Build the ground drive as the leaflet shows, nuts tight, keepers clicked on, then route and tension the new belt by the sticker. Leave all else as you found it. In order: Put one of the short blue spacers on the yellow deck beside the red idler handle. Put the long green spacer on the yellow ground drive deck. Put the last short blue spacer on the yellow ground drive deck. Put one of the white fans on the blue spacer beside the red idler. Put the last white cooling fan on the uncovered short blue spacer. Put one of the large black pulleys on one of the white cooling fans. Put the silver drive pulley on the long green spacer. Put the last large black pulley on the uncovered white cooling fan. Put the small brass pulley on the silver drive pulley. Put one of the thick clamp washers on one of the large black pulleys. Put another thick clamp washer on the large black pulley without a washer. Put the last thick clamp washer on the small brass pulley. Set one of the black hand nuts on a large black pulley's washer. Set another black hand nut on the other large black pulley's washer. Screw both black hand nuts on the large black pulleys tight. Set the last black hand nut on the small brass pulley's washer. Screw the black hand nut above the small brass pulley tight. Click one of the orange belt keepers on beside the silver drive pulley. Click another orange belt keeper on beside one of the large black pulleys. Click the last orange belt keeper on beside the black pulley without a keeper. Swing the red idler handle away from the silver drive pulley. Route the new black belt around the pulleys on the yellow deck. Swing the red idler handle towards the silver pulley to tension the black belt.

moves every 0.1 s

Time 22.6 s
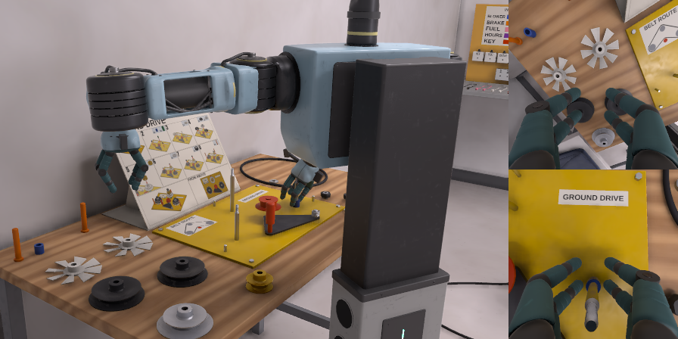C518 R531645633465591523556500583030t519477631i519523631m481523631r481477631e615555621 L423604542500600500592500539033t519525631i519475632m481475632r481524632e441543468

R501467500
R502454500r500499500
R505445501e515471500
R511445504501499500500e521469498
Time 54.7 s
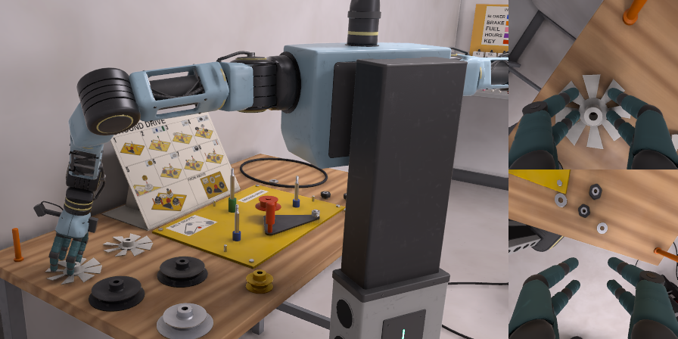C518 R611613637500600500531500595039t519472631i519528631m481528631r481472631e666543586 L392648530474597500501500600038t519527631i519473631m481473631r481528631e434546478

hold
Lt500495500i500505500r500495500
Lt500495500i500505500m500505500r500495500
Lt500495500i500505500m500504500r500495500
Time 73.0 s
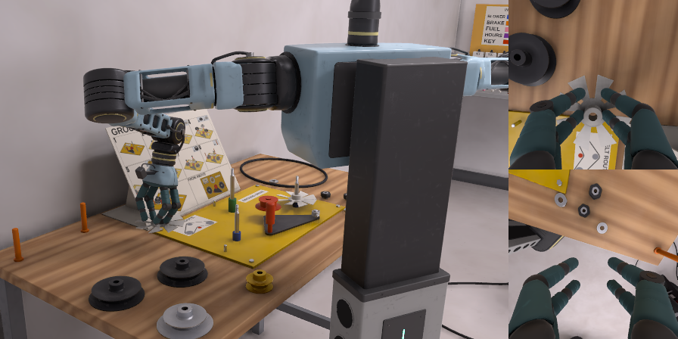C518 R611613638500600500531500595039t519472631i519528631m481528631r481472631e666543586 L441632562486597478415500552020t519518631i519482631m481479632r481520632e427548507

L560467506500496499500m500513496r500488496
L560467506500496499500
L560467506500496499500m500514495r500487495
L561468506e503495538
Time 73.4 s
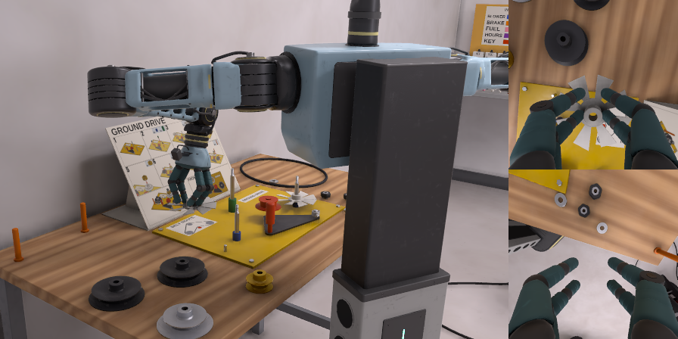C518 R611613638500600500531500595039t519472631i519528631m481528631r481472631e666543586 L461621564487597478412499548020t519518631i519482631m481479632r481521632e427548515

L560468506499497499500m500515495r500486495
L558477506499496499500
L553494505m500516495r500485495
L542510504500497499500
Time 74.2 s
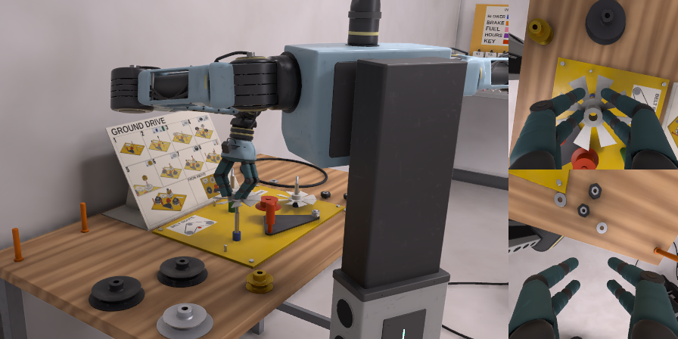C518 R611613638500600500531500595039t519472631i519528631m481528631r481472631e666543586 L487619567489597477410500544020t519518631i519482631m481479632r481521631e433550535

Lr500482494
Lm500519493
Lr500481493
hold
Lm500520492r500480493
Lr500479493
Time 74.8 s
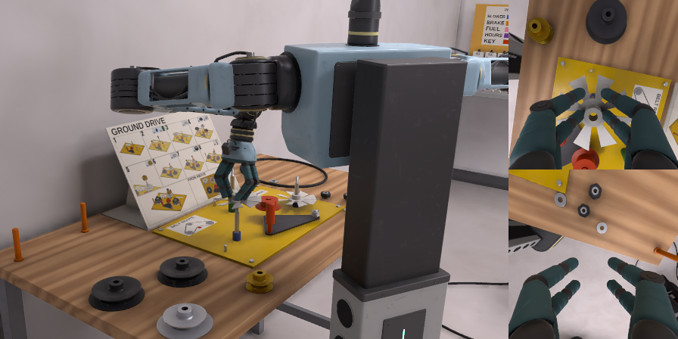C518 R611613638500600500531500595039t519472631i519528631m481528631r481472631e666543586 L487619567489597477410500544020t519518631i519482631m481480632r481521632e433551536

Lm500521492
hold
Lm500522492r500478492
L499500499
Lm500523491r500477491
hold
Lr500476490
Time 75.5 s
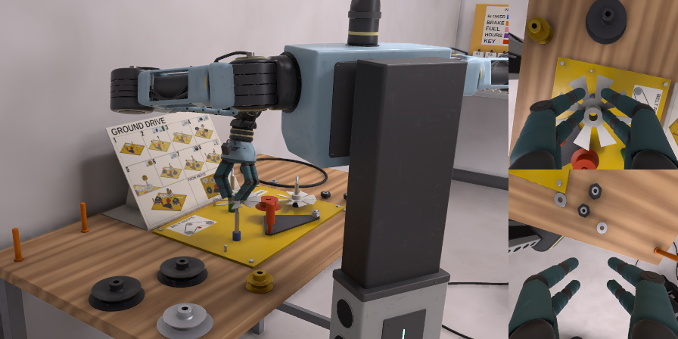C518 R611613638500600500531500595039t519472631i519528631m481528631r481472631e666543586 L487619567489597477410500543020t519518631i519482631m481480632r481521632e433551535

Lm500524490
hold
Lr500475489
Lm500525489
L500505498r500474489
L500510497m500526489
L500516497r500474488
L500520498m500527488r500473488
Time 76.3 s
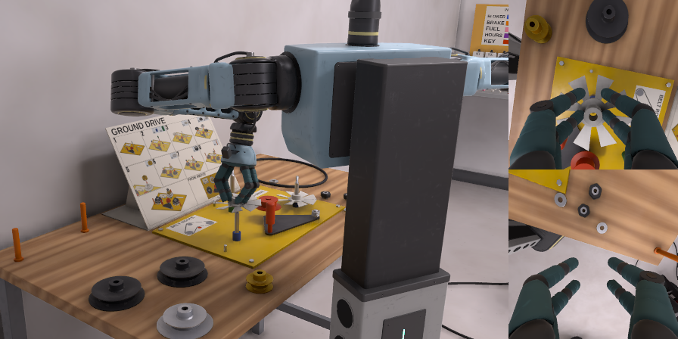C518 R611613638500600500531500595039t519472631i519528631m481528631r481472631e666543586 L487622566489597477410500543020t519518631i519482631m481479632r481521632e433552535

L500524499
L500527499r500472487e504509505
L500531499m500528487
L500534499
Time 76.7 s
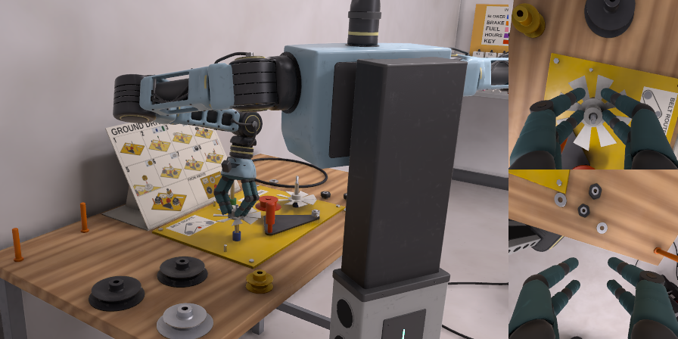C518 R611613638500600500531500595039t519472631i519528631m481528631r481472631e666543586 L487631567489597476410500544020t519518631i519482631m481479632r481521632e434555537

L500531499r500471486
L500524498m500529486
L499514498
Lr500470485
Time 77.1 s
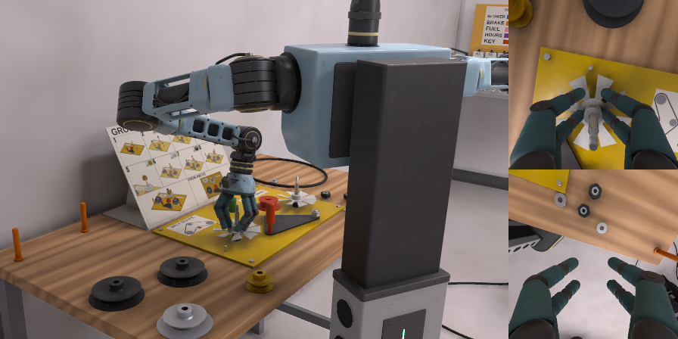C518 R611613638500600500531500595039t519472631i519528631m481528631r481472631e666543586 L487640566489597476410500543020t519518631i519482631m481480632r481521632e436559538

Lm500530485
L500500499
Lr500469484
Lm500531484
Lt500508500i500492500m500523487r500476486
Lr500478487
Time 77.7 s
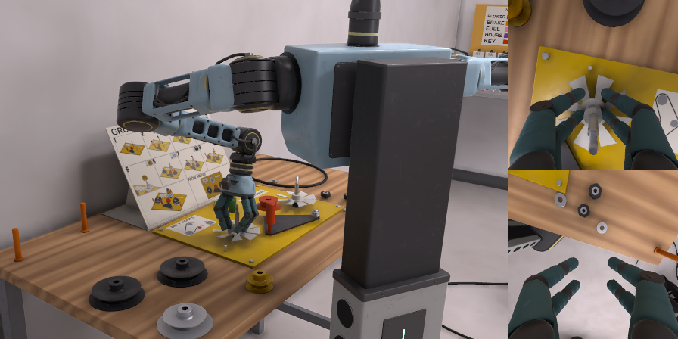C518 R611613638500600500531500595039t519472631i519528631m481528631r481472631e666543586 L487641566489597477410500543023t519519631i519480631m481479631r481520631e436559538

Li500494500m500522488
Lm500521489r500479489
Lm500520490r500480490
Lm500519491r500481491
Lm500519492r500482492
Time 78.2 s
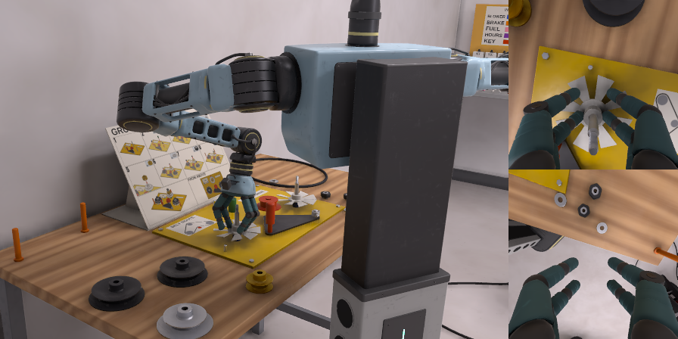C518 R611613638500600500531500595039t519472631i519528631m481528631r481472631e666543586 L487641566489597477410500544035t519526631i519474631m481479629r481521629e436559538

Lm500518493r500482493
Lm500517493r500483493
Lm500516494r500484494
Lr500485495
Lm500515495
L500498499t500506500i500494500m500508497r500492497
L500492499t500518501i500482500m500493501r500507501
L500482499t500529500i500471500m500476503r500524503
L500467499t500529500i500470500m500463503r500537503
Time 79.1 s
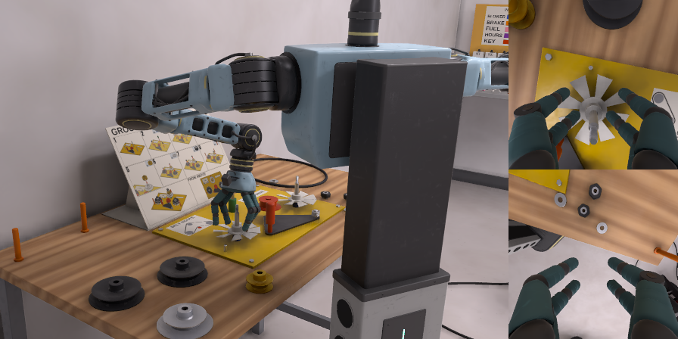C518 R611613638500600500531500595039t519472631i519528631m481528631r481472631e666543586 L487637567489597477410500543077t519548632i519455632m481467632r481533631e435558537

L498456497m500467501r500534501
L490458488501500500500m500478499
L479469476502500499500m500490498
L468486464503500499500
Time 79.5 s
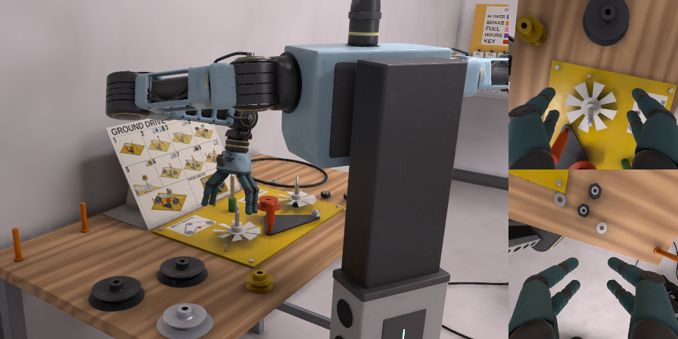C518 R612613638500600500531500595039t519472631i519528631m481528631r481472631e666543586 L483624562490597479410500543105t519561631i519440631m481440632r481560632e431553531

L460500456504500498500
L457508451504500498500
L456510450504501498500
L456512451504501498500
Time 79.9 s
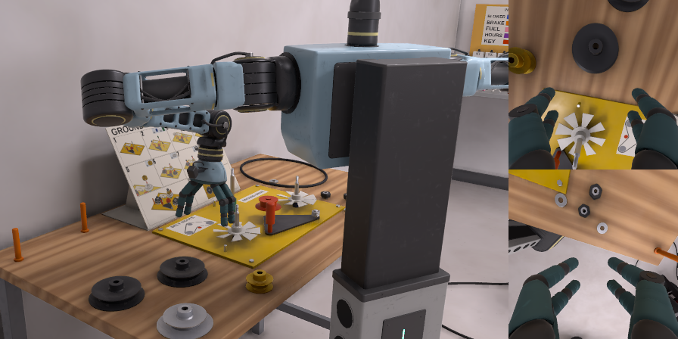C518 R611613637500600500531500595039t519472631i519528631m481528631r481472631e666543586 L468627547493598484410500544105t519561631i519439631m481439631r481561631e427549502

L455513452504500498500
L456512451504500498500e533481420
L456510450505500499500e540481426
L457510450505500499500e544481434
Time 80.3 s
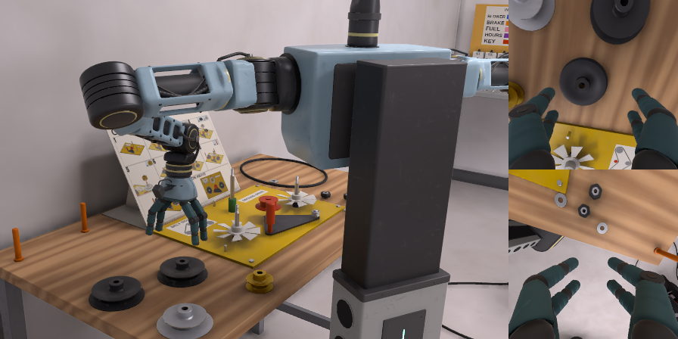C518 R611613638500600500531500595039t519472631i519528631m481528631r481472631e666544586 L453631531496599490410501544105t519561631i519439631m481439631r481561631e437542473

L457510450505500499500
L457511450505500499500
L456511451505500499500
L457511453504500499500e527487479
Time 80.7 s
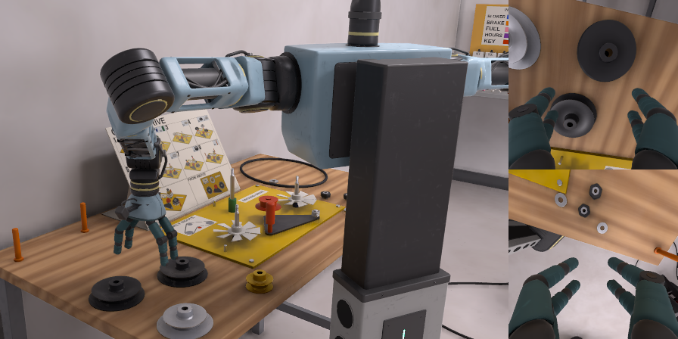C518 R611613637500600500531500595039t519472631i519528631m481528631r481472631e666543586 L438635515498600496410500544105t519561631i519439631m481439631r481561631e450536457

L459510456504500499500e521492485
L468508464503500499500e515495489
L477506473503500500500
L487503485
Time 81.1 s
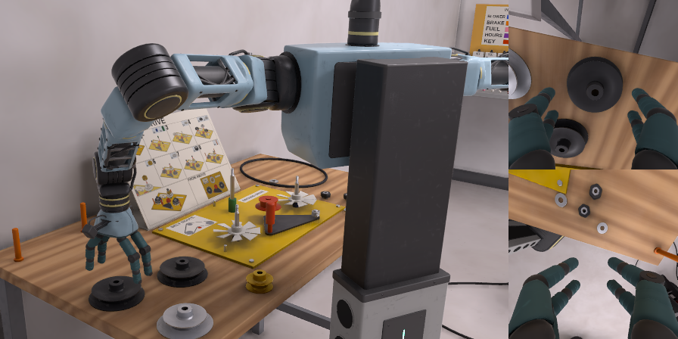C518 R611613637500600500531500595039t519472631i519528631m481528631r481472631e666543586 L427638503500600500410500544105t519561631i519439631m481439631r481561631e456533453

L494501493
hold
hold
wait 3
L501500500
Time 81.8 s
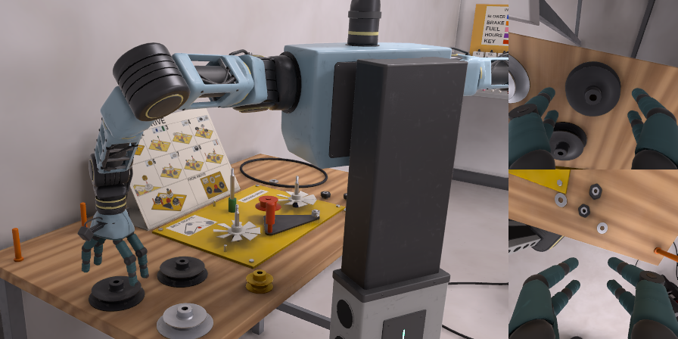C518 R611613637500600500531500595039t519472631i519528631m481528631r481472631e666543586 L426638502499600500410499544105t519561631i519439631m481439631r481561631e457533453

hold
hold
L501500500
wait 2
L500506499500500499500
L500512499
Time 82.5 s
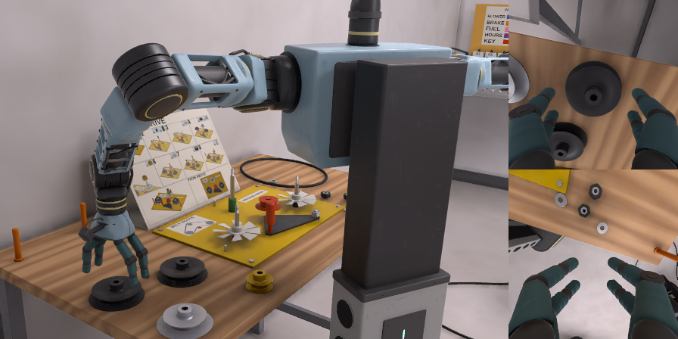C518 R611613637500600500531500595039t519472631i519528631m481528631r481472631e666543586 L426639502500600500410500544105t519561631i519439631m481439631r481561631e456533453

L501520499
L501525500
L501524500
L500520500
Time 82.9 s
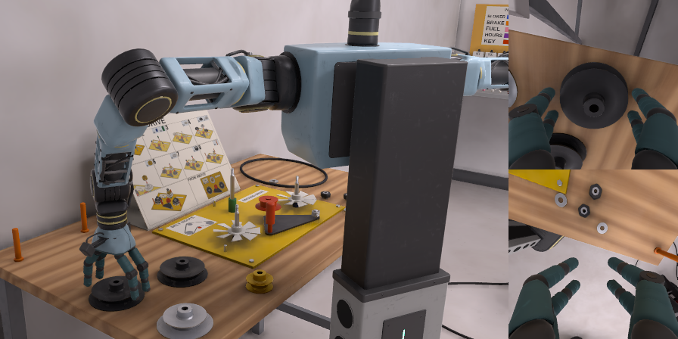C518 R611613637500600500531500595039t519472631i519528631m481528631r481472631e666543586 L426647502500600500410500544105t519561631i519439631m481439631r481561631e452536456

L500512499
hold
hold
Lt500494500i500506500m500506500r500495500
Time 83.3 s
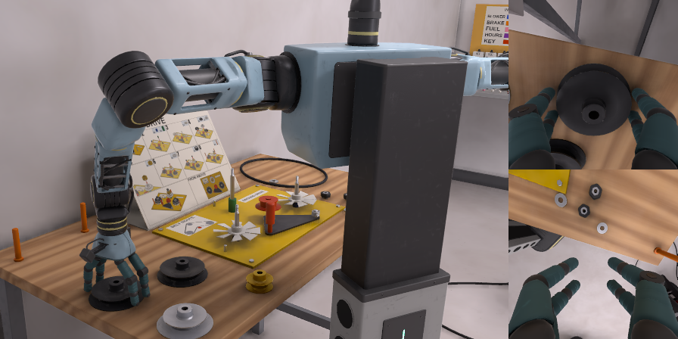C518 R611613637500600500531500595039t519472631i519528631m481528631r481472631e666543586 L426649502500600500410500544105t519561631i519439631m481439631r481561631e450537458

L501500500t500488500i500512500m500512500r500489500
Lt500488500m500512500r500489500
Lt500498501i500504501m500505501r500496501
Lt500483502i500528501m500529501r500473501
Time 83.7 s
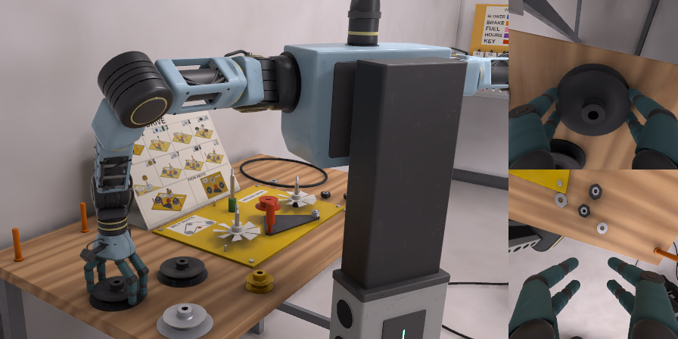C518 R611613637500600500531500595039t519472631i519528631m481528631r481472631e666543586 L426649502500600500410500544090t519554631i519447631m481446631r481554632e450537458

Lt500465498i500553492m500554492r500448493
Lt500456493i500564482m500565482r500435483
hold
Lm500564481
Lt498459494
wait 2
L500493499e506499495
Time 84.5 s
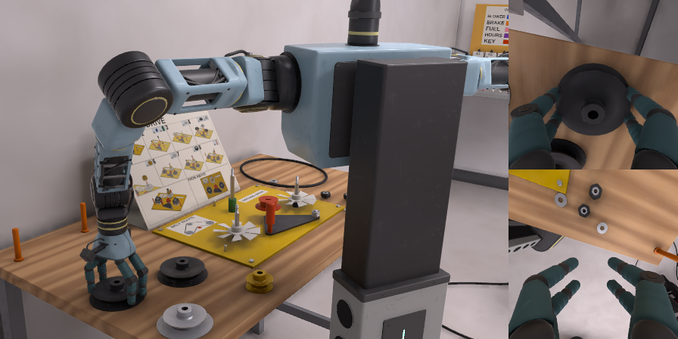C518 R611613637500600500531500595039t519472631i519528631m481528631r481472631e666543586 L426649502501600500410500544084t520550631i519449632m481449632r481551632e450537458

L500485499e511496491
L500472500e517493488
L501463500
L501463500
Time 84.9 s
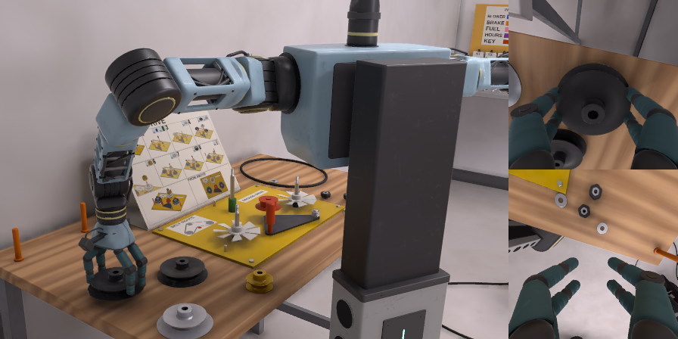C518 R611613637500600500531500595039t519472631i519528631m481528631r481472631e666544586 L426642502500600500410500544084t520550631i519449632m481449632r481551632e454535454

L501470499
L500482500
L500491500
hold
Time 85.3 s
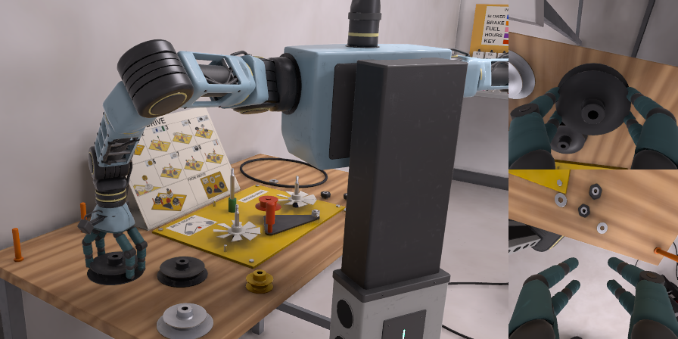C518 R611613637500600500531500595039t519472631i519528631m481528631r481472631e666544586 L426634503500600500410500544084t520550631i519449632m481449632r481551632e458532452

hold
L501499499
hold
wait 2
B500494500
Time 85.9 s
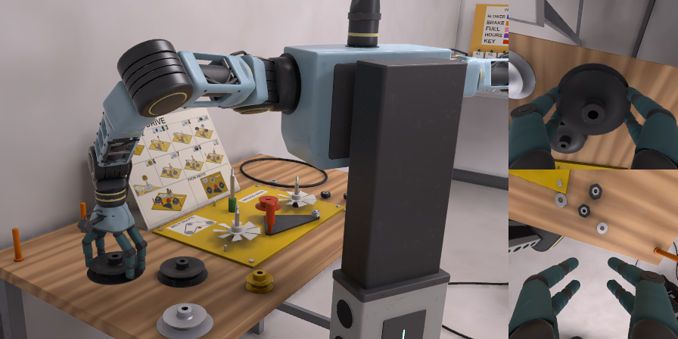C518 R611613637500600500531500595039t519472631i519528631m481528631r481472631e666544586 L426634502500600500410500544084t520550631i519449632m481449632r481551632e458532452

B500485500
Li501563482m501564482r501437483 B500474501
Li501563482m501564482r501437483 B499465501
Li501563482m501564482r501437483 B499456501
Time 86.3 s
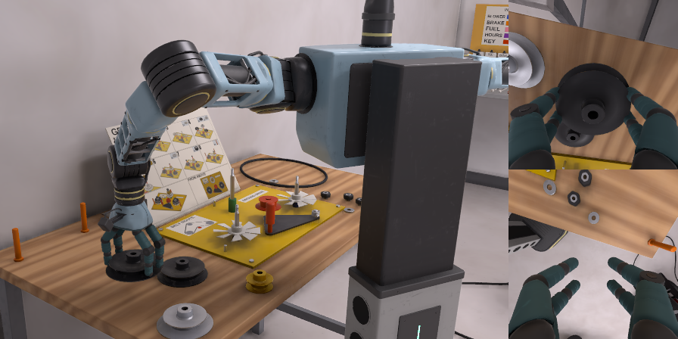C518 R622613642500600500531500595039t519472631i519528631m481528631r481472631e675544590 L438634507500600500410500544084t520550631i519449632m481449632r481551632e468532455

Li501563482m501564482r501437483 B499449501
Li501563482m501564482r501437483 B500443501
R500500500 Li502563482m501564482r502437483 B500439501
Li502563482m502564482r502437483 B499436501
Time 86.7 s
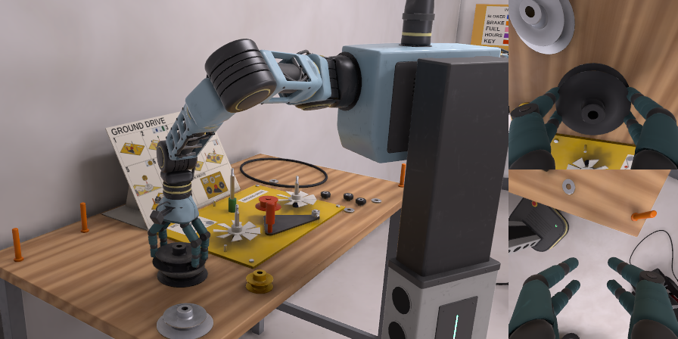C518 R645613652500600500531500595039t519472631i519528631m481528631r481472631e697544599 L461634516500600500410500544084t520550631i519449632m481449632r481551632e491532465

Li502563482m502564482r502437483 B499436502
Li502563482m502564482r502437483 B499437502
Li502563482m502564482r502437483 B500441501
Li502563482m502564482r502437483 B500446501
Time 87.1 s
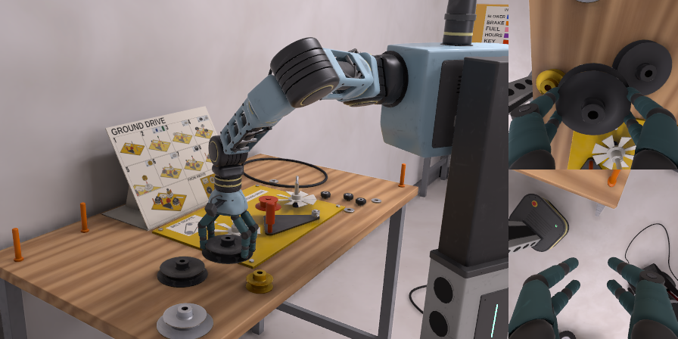C518 R670613663500600500530500595039t519472631i519528631m481528631r481472631e722544610 L487634526500600500410500543084t520550631i519449632m481449632r481551632e516532475

Li502563482m502564482r502437483 B500452501
Li502563482m502564482r502437483 B499459501
Lt498458494i502563482m502564482r502437483 B499469501
Li502563482m502564482r502437483 B500479500
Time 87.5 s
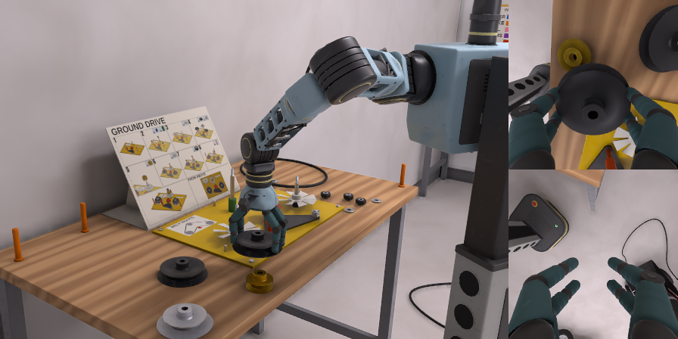C518 R684613669500600500530500595039t519472631i519528631m481528631r481472631e739544618 L501634532500600500410500543084t520550631i519449632m481449632r481551632e533532481

Li502563482m502564482r502437483 B500489500
Li502563482m502564482r502437483
Li502563482m502564482r502437483
Li502563482m502564482r502437483
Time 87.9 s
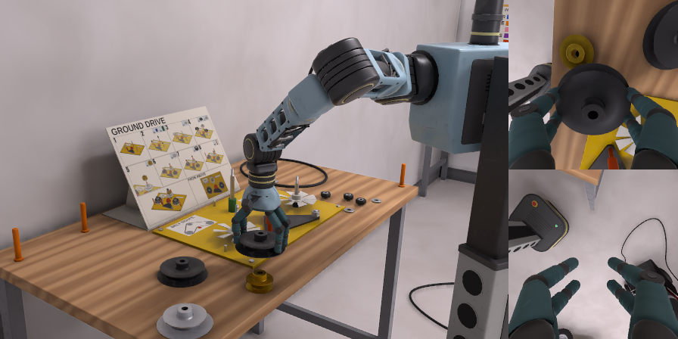C518 R686613670500600500530500595039t519472631i519528631m481528631r481472631e741544619 L503634532500600500410500543084t520550631i519449632m481449632r481551632e536532482

Li502563482m502564482r502437483
Li502563482m502564482r502437483
Li502563482m502564482r502437483
Li502563482m502564482r502437483
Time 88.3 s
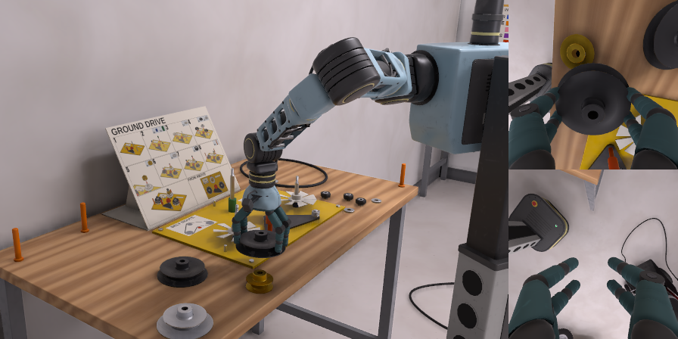C518 R686613670500600500530500595039t519472631i519528631m481528631r481472631e741544619 L503634532500600500410500543084t520550631i519449632m481449632r481551632e536532482

Li502563482m502564482r503437483
Li503563482m502564482r503437483
Li503563482m503564482r503437483
Li503563482m503564482r503437483
Li503563482m503564482r503437483
L501497500i503563482m503564482r503437483
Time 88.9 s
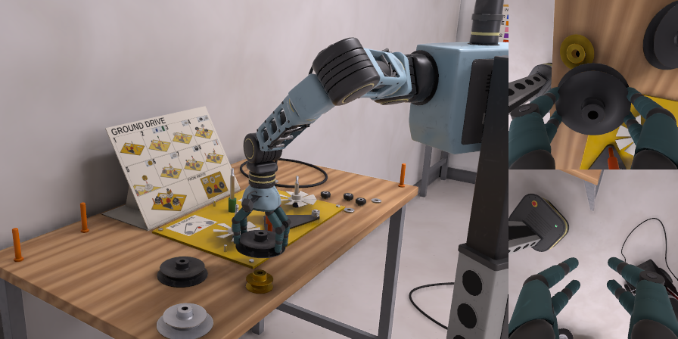C518 R686613670500600500530500595039t519472631i519528631m481528631r481472631e741544619 L503634532500600500410500543084t520550631i519449632m481449632r481551632e536532482

L500490500i503563482m503564482r503437483
L500480502i503563482m503564482r503437483
L497466510i503563482m503564482r503437483
L493459522i503563482m503564482r503437483
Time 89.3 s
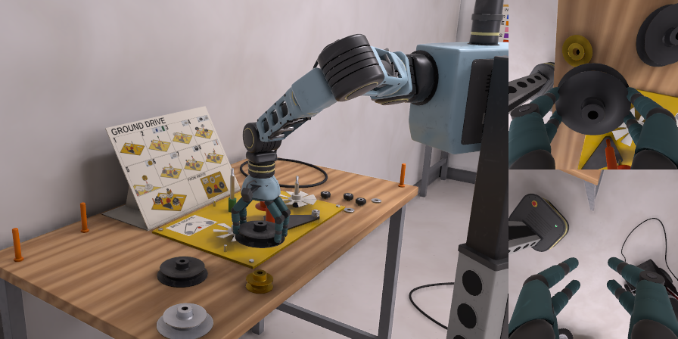C518 R686613670500600500530500595039t519472631i519528631m481528631r481472631e741544619 L502627534500600500410500543084t520550631i519449632m481448632r481551632e538530482

L486463537i503563482m503564482r503437483e485505508
L481473550i503563482m503564482r503437483e468513519
L477482558i503563482m503564482r503437483e459518526
L476487561i503563482m503564482r503437483
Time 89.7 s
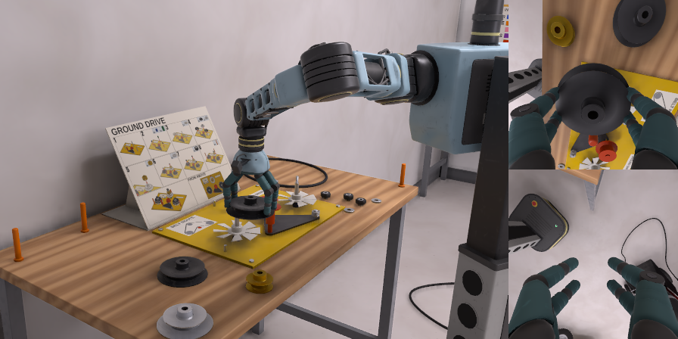C518 R686613670500600500530500595039t519472631i519528631m481528631r481472631e741544619 L496618551501600500410501543084t520550631i519449632m481448632r481551632e529533487

L477490561i503563482m503564482r503437483
L480495555i503563482m503564482r503437483
L486504539i503563482m503564482r503437483
L493511522i503563482m503564482r503437483
